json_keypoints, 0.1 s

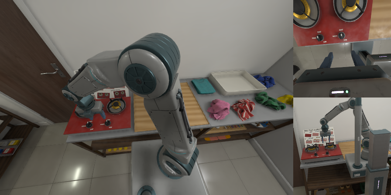R 288 399 252, -1 0 -100, 2 -100 0, 60. Base. Camera -1 144 759, 63 -6 -78, -9 -100 0
{"arm": {"points": [289.3, 399.0, 372.2, 287.8, 439.2, 252.3, 289.1, 359.5, 252.1]}, "base": [0.0, 0.0, 0.000]}

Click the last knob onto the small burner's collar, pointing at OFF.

{"done": true}
